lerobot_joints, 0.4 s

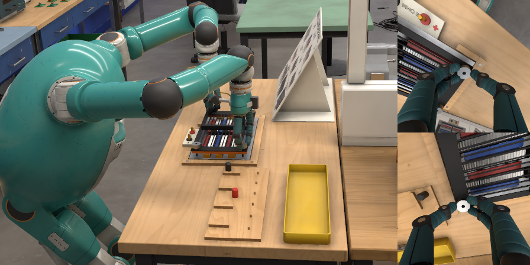R joints 119 68 -76 101 -77 91 165, 518 -175 53, -1 1 -100, 25 97 0, 18, tips 0 -21 145, 12 13 146, -12 14 147. L joints 120 63 -72 121 -76 92 -159, 412 102 54, 0 1 -100, -42 91 1, 17, tips 0 21 145, 12 -14 146, -12 -13 146. Torso joints 365. Base. Camera 575 -1830 779, -10 92 -39, 100 8 -6
{"right_j1.pos": 119.2, "right_j2.pos": 68.0, "right_j3.pos": -76.2, "right_j4.pos": 101.4, "right_j5.pos": -77.4, "right_j6.pos": 91.5, "right_j7.pos": 164.7, "right_grip.pos": 14, "right_thumb_x.pos": 0.0, "right_thumb_y.pos": -20.9, "right_thumb_z.pos": 145.2, "right_index_x.pos": 11.5, "right_index_y.pos": 13.3, "right_index_z.pos": 146.1, "right_middle_x.pos": -11.5, "right_middle_y.pos": 14.2, "right_middle_z.pos": 146.6, "left_j1.pos": 120.5, "left_j2.pos": 62.6, "left_j3.pos": -71.7, "left_j4.pos": 121.1, "left_j5.pos": -75.8, "left_j6.pos": 91.6, "left_j7.pos": -159.3, "left_grip.pos": 14, "left_thumb_x.pos": 0.0, "left_thumb_y.pos": 20.7, "left_thumb_z.pos": 145.0, "left_index_x.pos": 11.5, "left_index_y.pos": -14.5, "left_index_z.pos": 146.4, "left_middle_x.pos": -11.5, "left_middle_y.pos": -13.0, "left_middle_z.pos": 146.4, "t1.pos": 364.5, "forward.pos": 0.0, "left.pos": 0.0, "turn_left.pos": 0.0}

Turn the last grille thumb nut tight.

{"right_j1.pos": 118.0, "right_j2.pos": 67.7, "right_j3.pos": -74.0, "right_j4.pos": 101.4, "right_j5.pos": -78.3, "right_j6.pos": 92.8, "right_j7.pos": 125.9, "right_grip.pos": 20, "right_thumb_x.pos": 0.0, "right_thumb_y.pos": -23.8, "right_thumb_z.pos": 145.2, "right_index_x.pos": 11.5, "right_index_y.pos": 18.7, "right_index_z.pos": 146.1, "right_middle_x.pos": -11.5, "right_middle_y.pos": 20.1, "right_middle_z.pos": 146.6, "left_j1.pos": 123.3, "left_j2.pos": 63.4, "left_j3.pos": -75.0, "left_j4.pos": 121.2, "left_j5.pos": -74.6, "left_j6.pos": 89.4, "left_j7.pos": -121.0, "left_grip.pos": 20, "left_thumb_x.pos": 0.0, "left_thumb_y.pos": 22.7, "left_thumb_z.pos": 145.0, "left_index_x.pos": 11.5, "left_index_y.pos": -19.4, "left_index_z.pos": 146.4, "left_middle_x.pos": -11.5, "left_middle_y.pos": -17.5, "left_middle_z.pos": 146.4, "t1.pos": 364.4, "forward.pos": 0.1, "left.pos": 0.0, "turn_left.pos": 0.0}
